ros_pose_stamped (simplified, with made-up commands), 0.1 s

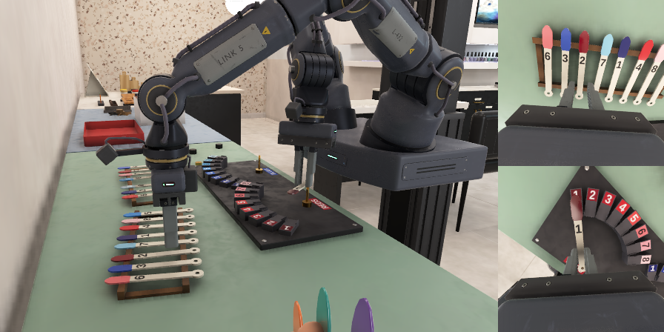R 313 162 83, 9 10 -99, 71 -70 -1, 12. L 609 253 48, -1 0 -100, -14 -99 0, 24. Base. Camera 701 832 330, -35 -90 -27, -93 36 1
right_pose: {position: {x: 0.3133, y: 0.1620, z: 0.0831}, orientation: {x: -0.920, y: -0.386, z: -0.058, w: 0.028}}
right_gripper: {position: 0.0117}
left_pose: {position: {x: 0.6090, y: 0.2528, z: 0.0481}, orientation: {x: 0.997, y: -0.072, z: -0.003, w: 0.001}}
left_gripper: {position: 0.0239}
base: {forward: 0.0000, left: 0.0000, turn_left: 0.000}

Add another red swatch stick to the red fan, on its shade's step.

right_gripper: {position: 0.0003}
left_pose: {position: {x: 0.6087, y: 0.2530, z: 0.0450}, orientation: {x: 0.997, y: -0.072, z: -0.003, w: 0.001}}
base: {forward: 0.0000, left: -0.0002, turn_left: 0.000}
